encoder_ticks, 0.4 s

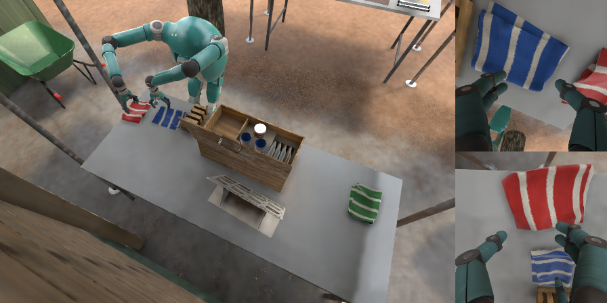R joints 103 65 -86 91 95 -77 -136, 549 -234 120, 1 0 -100, -100 -7 -1, 79, tips 0 -49 146, 12 47 147, -12 48 147. L joints 125 28 -105 89 -71 62 17, 458 -54 111, 0 -1 -100, 46 -89 1, 79, tips 0 49 146, 12 -48 147, -12 -47 147. Torso joints 425. Base. Camera 1235 861 1382, -43 -23 -87, -42 91 -3
3219,2790,1074,3087,3132,1175,503,79,0,-49,146,12,47,147,-12,48,147,3475,2365,857,3064,1235,2755,2247,79,0,49,146,12,-48,147,-12,-47,147,425,0,0,2048

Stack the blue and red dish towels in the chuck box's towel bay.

3178,2770,1073,2999,3124,1201,416,80,0,-49,146,12,48,147,-12,48,146,3427,2302,872,2981,1211,2766,2050,80,0,49,146,12,-48,146,-12,-48,147,425,0,0,2048
